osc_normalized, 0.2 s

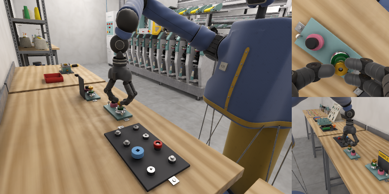R 696 -45 64, 0 -1 -100, -82 58 0, 16, tips 0 -21 158, 15 17 161, -15 18 160. Camera 770 657 365, -25 -90 -36, -97 25 5

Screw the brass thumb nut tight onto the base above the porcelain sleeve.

[0.000, -0.001, 0.003, 0.003, 0.000, -0.328, 0.98, 0.000, 0.000, 0.000, 0.000, 0.000, 0.000, 0.000, 0.000, 0.000]
